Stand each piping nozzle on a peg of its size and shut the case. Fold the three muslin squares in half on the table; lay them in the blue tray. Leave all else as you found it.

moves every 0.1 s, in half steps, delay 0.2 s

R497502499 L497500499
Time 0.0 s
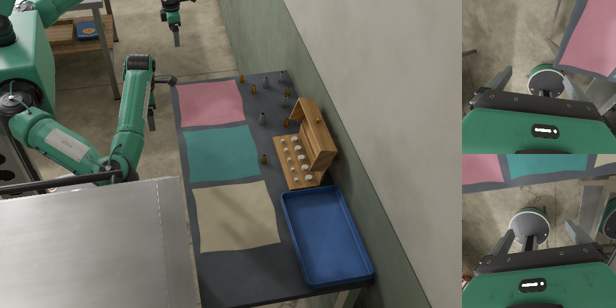C548 R430766531500600499525499403110e422735442 L441768648500600500525500403110e366727702

hold
B501498500
R498500501 L498502501 B503496500
B504495499
B505494499
B506492499
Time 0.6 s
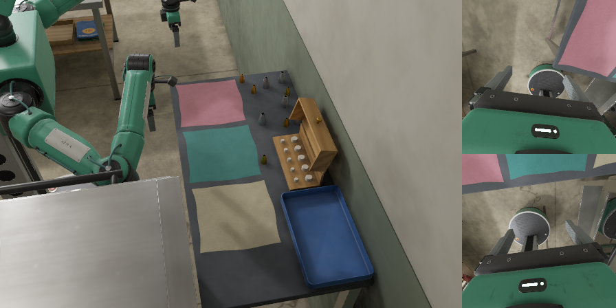C548 R431766530500600499525499403110e424735441 L442768646500600500525500403110e368727701

B506492499
B505493499
B505494499
B504494499
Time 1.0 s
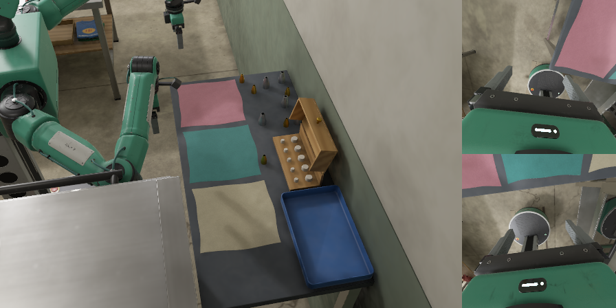C548 R435766527500600499525500403110e426735438 L446768643500600500525500403110e371727698

B503496500
hold
hold
B500499500
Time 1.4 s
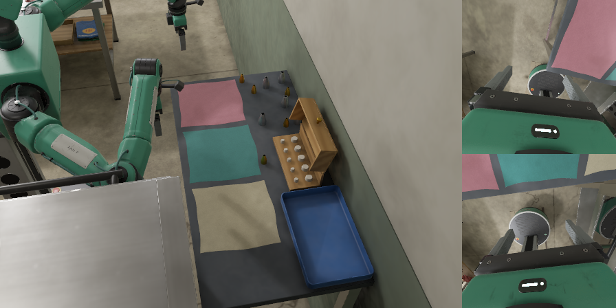C548 R436766525500600500525500403110e428735436 L448768642500600500524500403110e373727697

hold
hold
B501499499
hold
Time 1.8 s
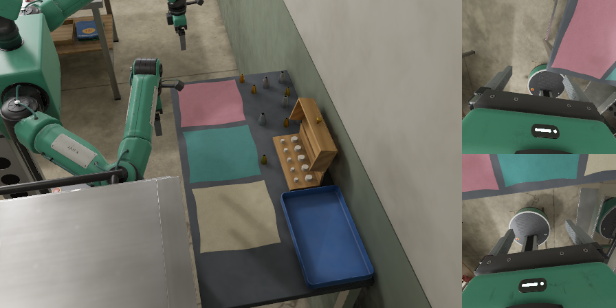C548 R436766525500600499525499403110e428735436 L448768642500600500524500403110e373727697

B502498500
B502498500
B502497500
hold
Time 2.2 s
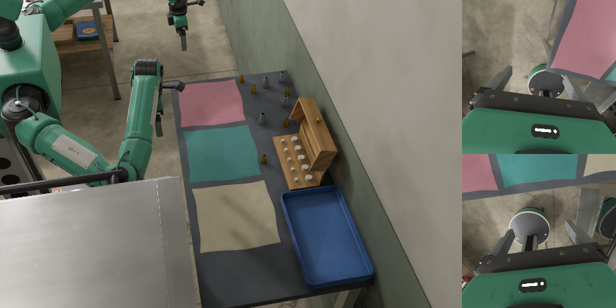C548 R437766525500600499525499403110e429735435 L448768641500600500524500403110e374727696

B502497500
B502497499
B502497499
B503497500
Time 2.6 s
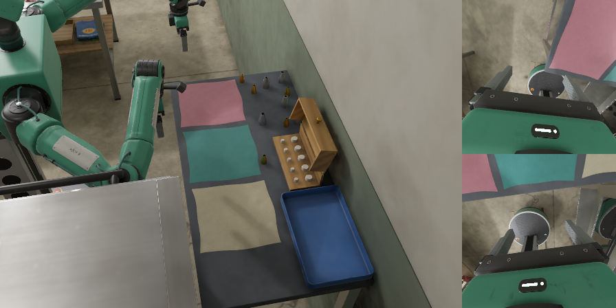C548 R438766524500600499525499403110e430735434 L449768640500600500524500403110e376727695

B503496500
B503496499
B503496499
B496505501
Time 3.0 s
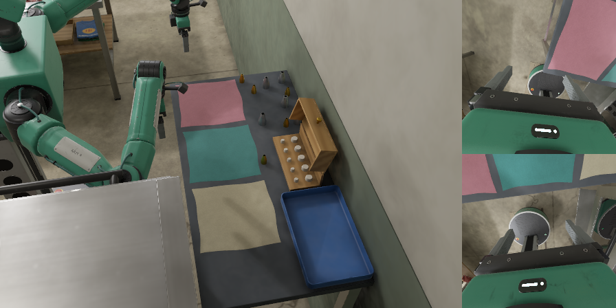C548 R439766523500600499524499403110e431735433 L451768639500600499524500403110e377727694

B491511502
B494508501
hold
hold
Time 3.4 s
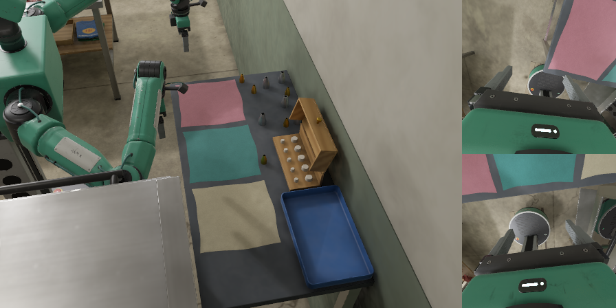C548 R436766525500600499525499403110e429735435 L448767641500600499524500403110e374727696

hold
hold
hold
hold
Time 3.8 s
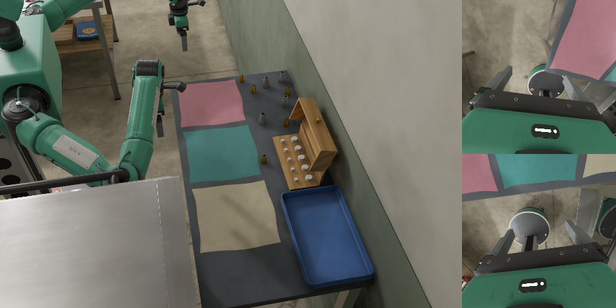C548 R437766524500600499525500403110e429735435 L449768641499600500524500403110e374727696

hold
hold
hold
hold
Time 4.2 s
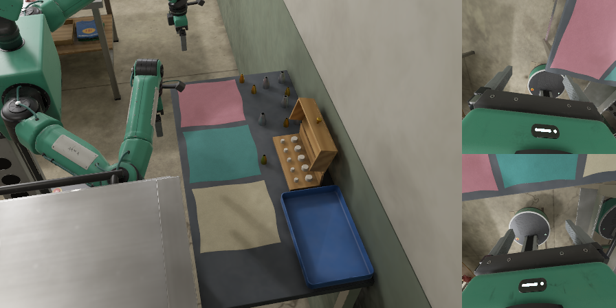C548 R437766525500600499525499403110e429735435 L448768641500600500524500403110e374727696

hold
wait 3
R498502501
R503508503503506497500
R511518509508518491500e497516499
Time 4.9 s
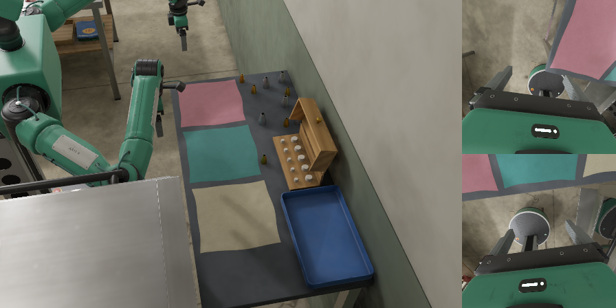C548 R437766525500600499525499403110e429735435 L448768641500600500524500403110e374727696

R521528514514532485500e494532496
R529536518520542479500e488542489
R536540522527550474500e483552480
R541536523536556474500e477554480
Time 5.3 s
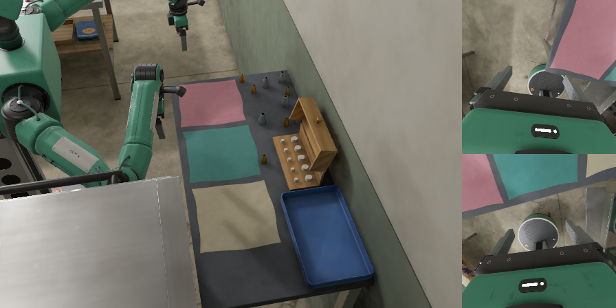C548 R442772528511599508503508400110e427742434 L448768641500600500524500403110e374727696

R540532521542558474500e470560478
R538522519546558475500e467552475
R501500497502500499500 L499500496
R500502500502502499500
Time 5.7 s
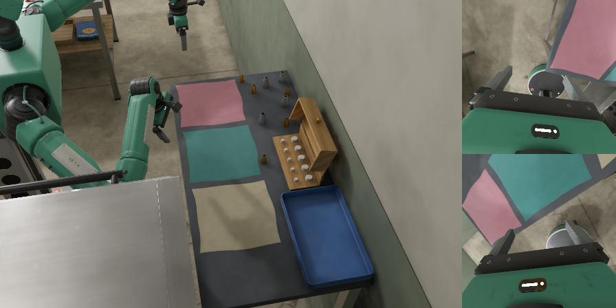C548 R448777532528594520478527406110e424749431 L448768641500600499524500403110e374727696

R499502498
hold
hold
hold
B502507500
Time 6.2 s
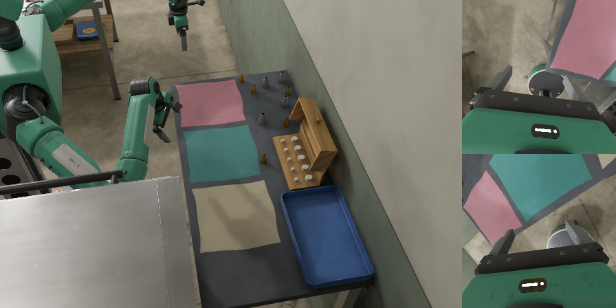C548 R448777532528594521477527407110e424750431 L449768641500600499524500403110e374727696

B507521500
B512536500
B515546500
B516550500
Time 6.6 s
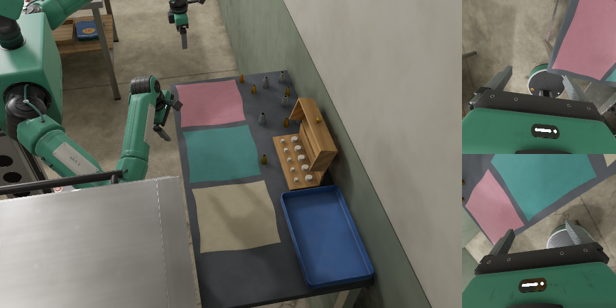C548 R449777539528594521477528407110e424750440 L449767648500600500524500403110e375727705

B515547500
B513539500
B508526500
B503511500
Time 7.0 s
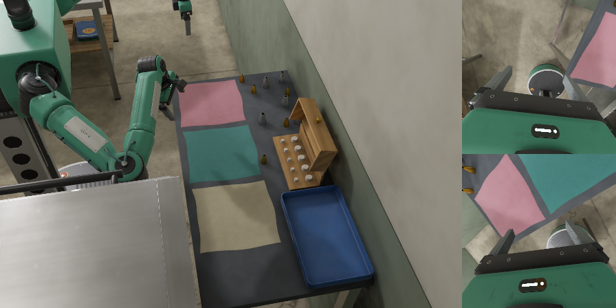C548 R450777564528594520477527406110e426749460 L451768673500600499524499403110e377727726

hold
hold
hold
hold
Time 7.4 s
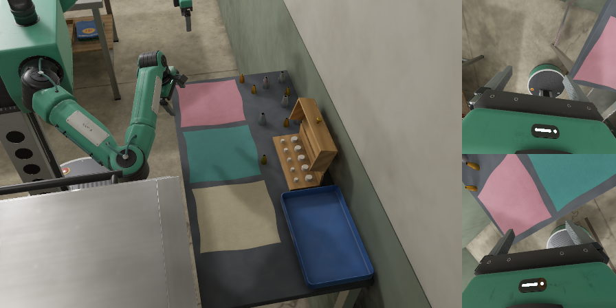C548 R450777564528594521477528407110e425749463 L451767673500600500524500403110e377727729

hold
hold
hold
hold
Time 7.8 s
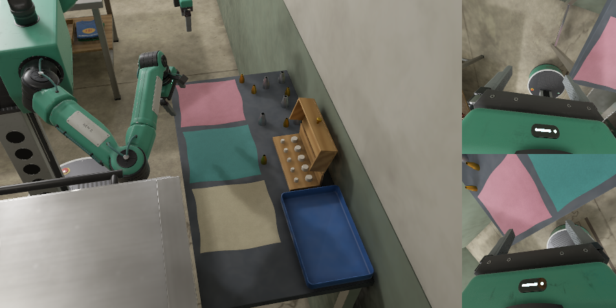C548 R450777565528594521477527406110e426750463 L451768674500600499524500403110e377727729

R503504501503504497500
R510508505512516492500
R518512509524530488500e484530490
R523510512534540483500e477542486
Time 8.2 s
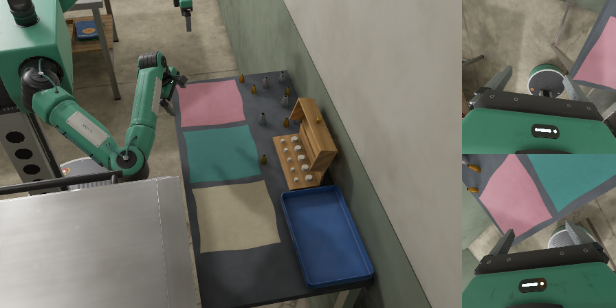C548 R452778565532592523473532409110e425751462 L451768674500600500524500403110e377727729

R525506511542542480500e469542483
R522500510544540482500e466542479
R517496507541534483500
R510494505532524488500
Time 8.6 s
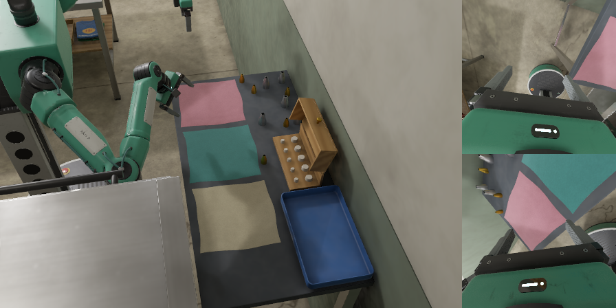C548 R457779567551578536454560434110e418760458 L451768673500600500524500403110e377727729

R503496503519512494500
hold
hold
R497500499499500498500
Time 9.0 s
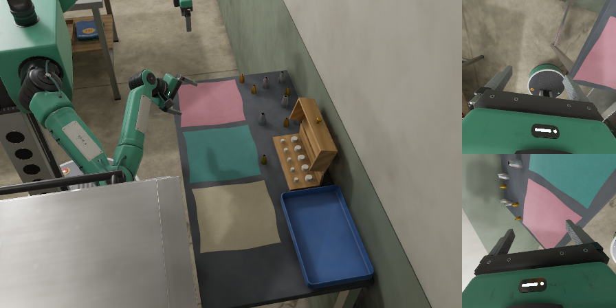C548 R459778568560569541451572450110e415763456 L451768674500600500524500403110e377727729

hold
R498502501e501518508
Re495546518
Re491564526
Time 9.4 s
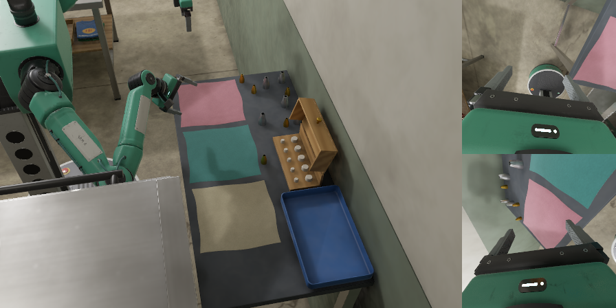C548 R459778568560568541452572450110e414764456 L451768674500600500524500403110e377727729

R497502499e487574531
R497502499500502500500e486574536
Re486574542
Re484576549
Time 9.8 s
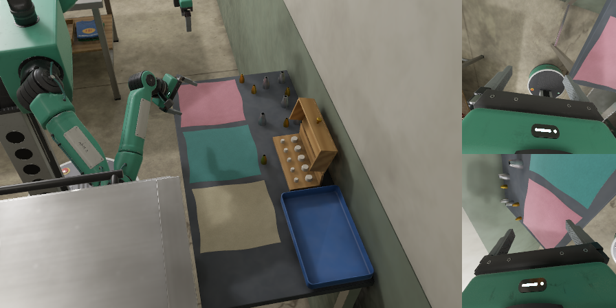C548 R459777568560569541452572450110e411780462 L451767674500600500524500403110e377727729

Re482578556
R497502499e482578562
R497504499e478576570
Re478570576
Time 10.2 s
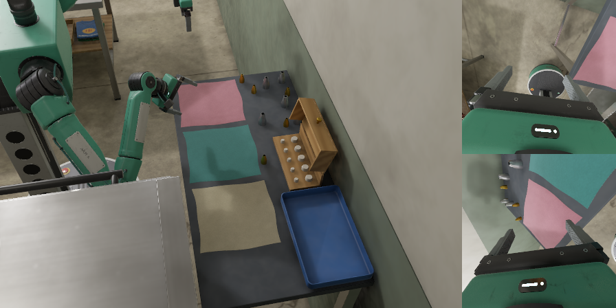C548 R459777568560568541452572450110e406797473 L451768674500600500524500403110e377727729

Re478564583
R497502499e478560587
R497502499498502501500e477554591
Re477548598
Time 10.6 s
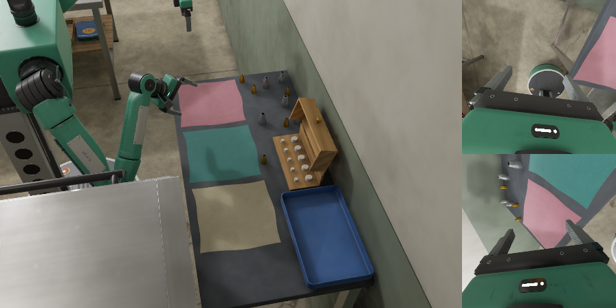C548 R459777568560568541452572450110e400812490 L451768674500600500524500403110e377727729

R498502501e477542598
R497502499500500500500e480532588
R497502499e492516553
Re502502518
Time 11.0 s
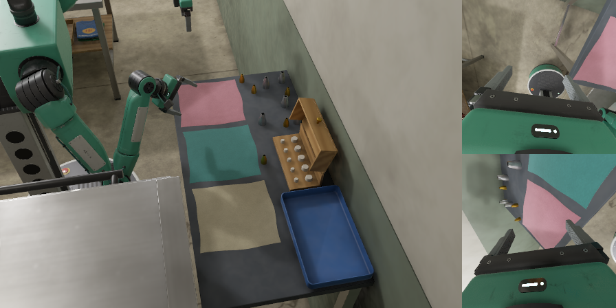C548 R458778568560569541452572450110e394821510 L451768674500600500524500403110e377727729

hold
hold
hold
B502498498
B508491489
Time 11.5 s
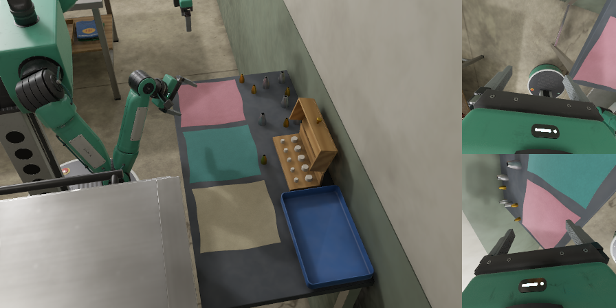C548 R458778568560569541452572450110e393822512 L451768674500600500524500403110e377727729

B517479474
B526468461
B532461453
B534458450
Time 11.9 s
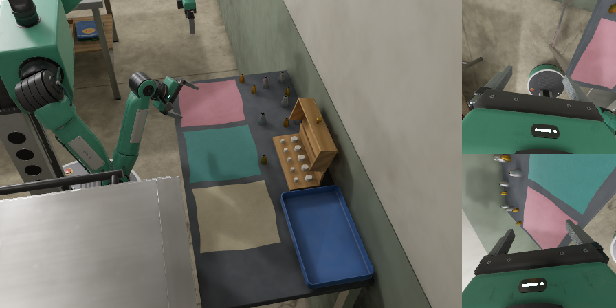C548 R463777557563568537449572453110e397822500 L461768663500600499519499402110e396727717

B532460452
B527467459
B519476470
B508487484
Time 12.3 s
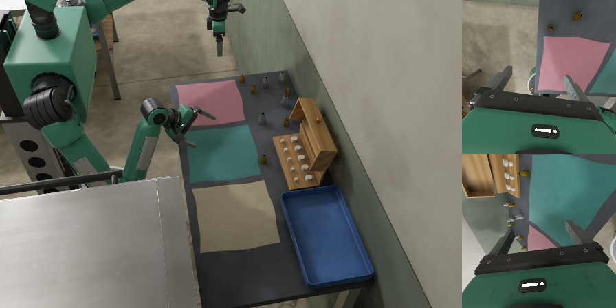C548 R478778522567569528442572461110e401822476 L491769626499600499505499400110e431727691

hold
B499500497
B500499497
B501497496
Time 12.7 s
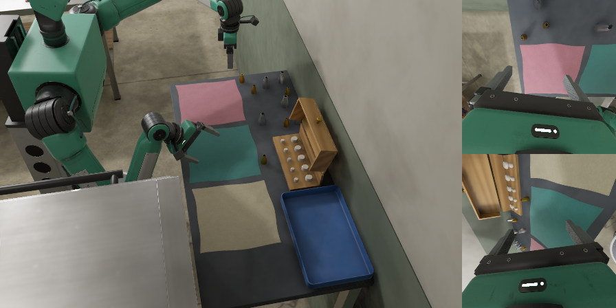C548 R478777511569568525441572463110e402822471 L496767616500600499500499400110e437726686

B502496496
B504496496
B504496495
R500502500 B504495494
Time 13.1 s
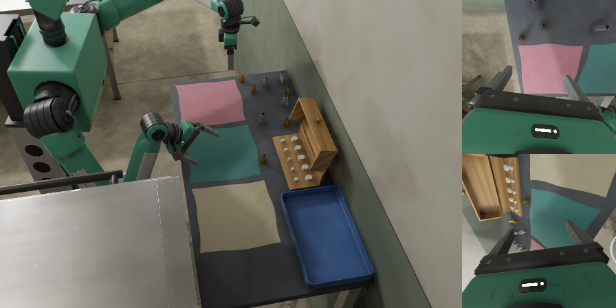C548 R479777507569568524441572464110e401822469 L498767611500600500499500400110e440726683

B505494493
B506494492
B506494491
B506493491
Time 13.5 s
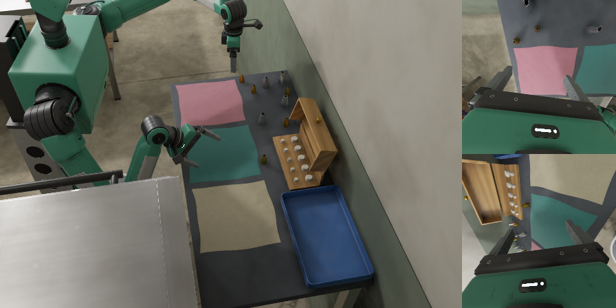C548 R480778503569569523440572465110e402822465 L501768606500600500497500400110e445726679

B506492490
B506492490
B506492490
B506492490
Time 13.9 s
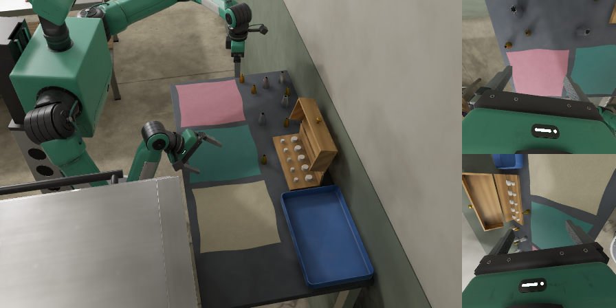C548 R481778495570569521439572467110e402822460 L506768598500600500494500400110e451726673

B507492490
B507492490
B507492490
B506492490
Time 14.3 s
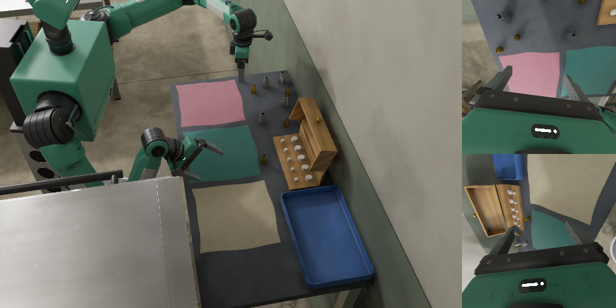C548 R482778487570569519438572469110e402822455 L510768589499600500491500400110e457726666

B506493491
B507494492
B507494493
B506494494
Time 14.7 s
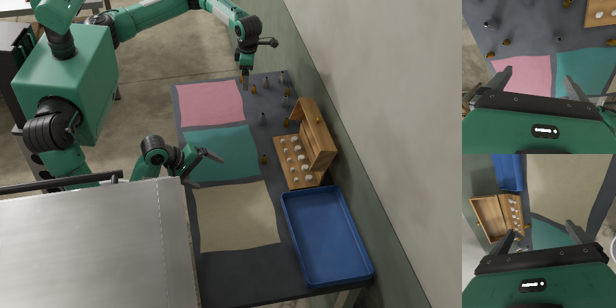C548 R483778479571569516437572471110e401822450 L513768580500600500488500401110e463726660

B506495494
B506496494
B505496495
B503496496
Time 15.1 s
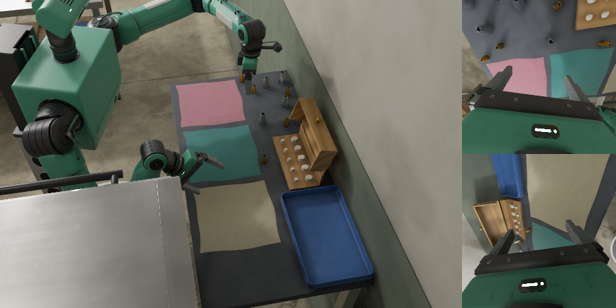C548 R483778475571568515437572472110e402822447 L515768576500600500486500401110e467726655

B502497497
B502498497
hold
B501499499
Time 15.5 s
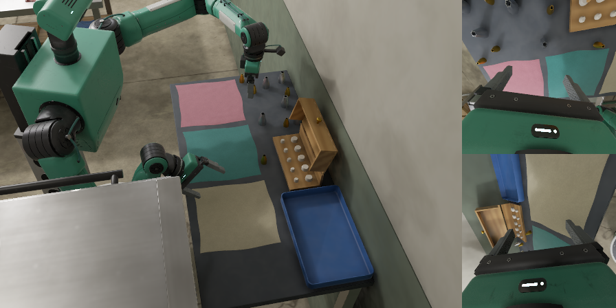C548 R483778471571568514436572473110e402822445 L517768572500600500485500401110e469726653

hold
B501499499
B501498498
B502498497
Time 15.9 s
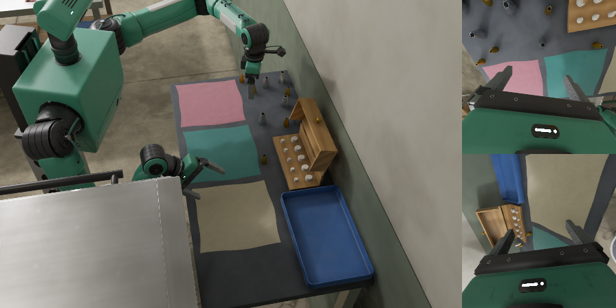C548 R484778471571569514436572473110e402822444 L518768571500600500485500401110e470726652

B502498497
B502497496
B503496496
B504496495
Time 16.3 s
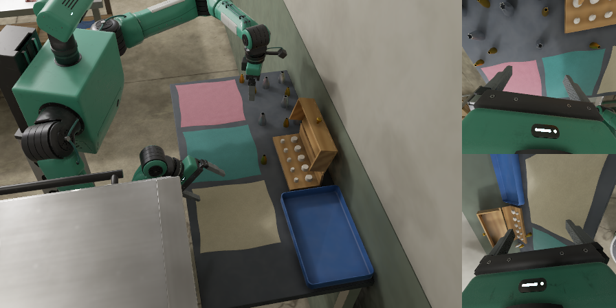C548 R484778469572569513436572474110e401822443 L519768569499600500484500401110e471726650

B503496495
B503496496
B503497496
B503498496
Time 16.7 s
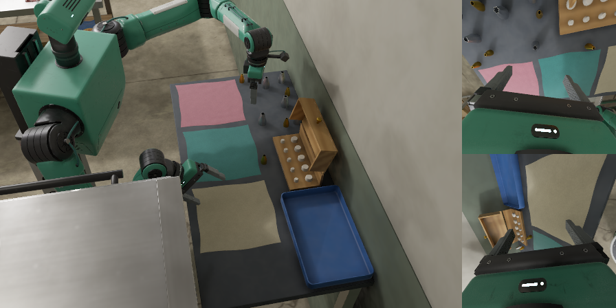C548 R484778464572569512436572475110e401822440 L520768564499600500482500402110e474726646

B502498497
B501498498
R496502495 B498502502
L496500495 B493506509
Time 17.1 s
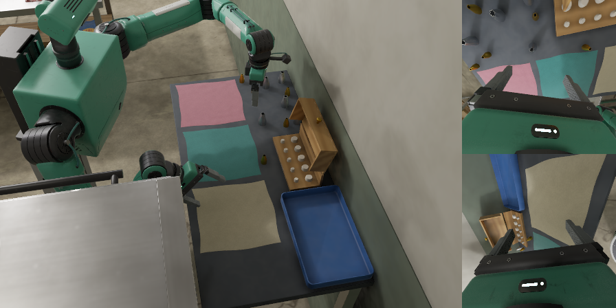C548 R484778464572569512435572475110e401822439 L521768562499600500481499402110e476726644

B491506510
hold
hold
L502504493
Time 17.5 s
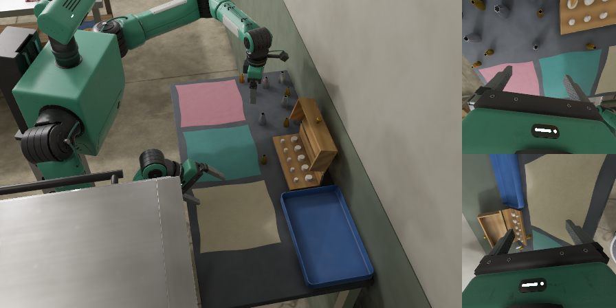C548 R482777468572568513436572474110e401822442 L518767568500600499483499401110e471726649

hold
hold
hold
hold
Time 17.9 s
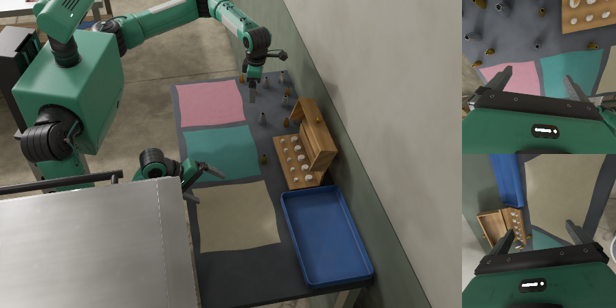C548 R483778468572569513436572474110e401822442 L518768567499600500483500401110e471726649

hold
hold
hold
hold
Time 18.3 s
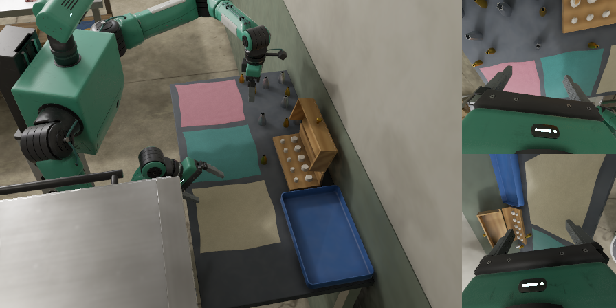C548 R483778468572569513436572474110e401822442 L518768567500600500483500401110e471726649

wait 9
B500506500
B500517500
L497502505 B500525500
B500521500
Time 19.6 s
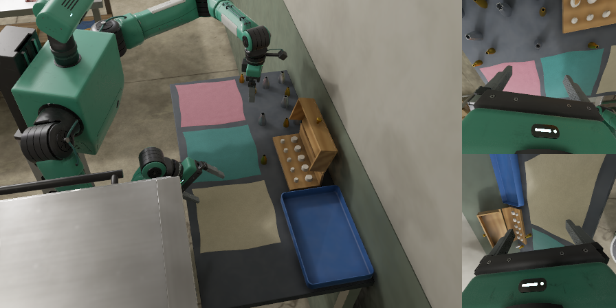C548 R483778469572568513436572474110e401822446 L518768568500600500483500401110e472726652

L497502505
hold
hold
hold
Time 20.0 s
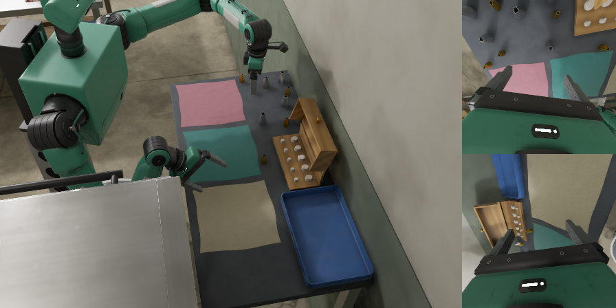C548 R485778477572569513436572474110e402822451 L520768577499600499484499401110e473726658

hold
hold
hold
hold
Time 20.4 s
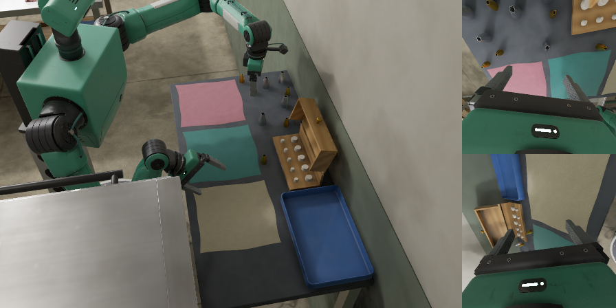C548 R485778477572569513436572474110e402822451 L520768576500600500484500401110e473726658

hold
hold
L496504501499500498500
L497508499500498494494
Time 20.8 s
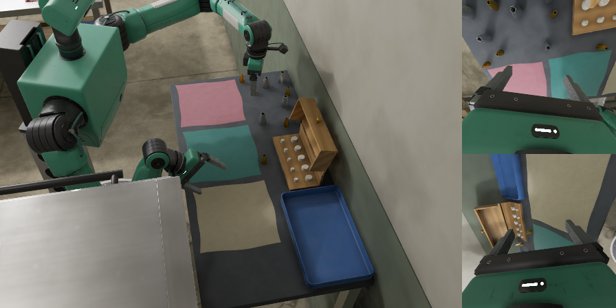C548 R485778476572569513436572474110e402822451 L520768576500600500483500401110e473726658

L497512497501498489500
L496518495499496484488
L498524492497496478500
L498530492498494475480
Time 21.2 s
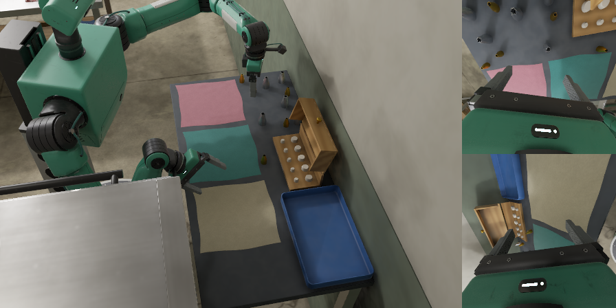C548 R485778476572569513436572474110e402822451 L520771575508600500485501401110e472727659

L497534490499492471500
L498536488498494469491
L496538489498494467500
L497538490498492467492
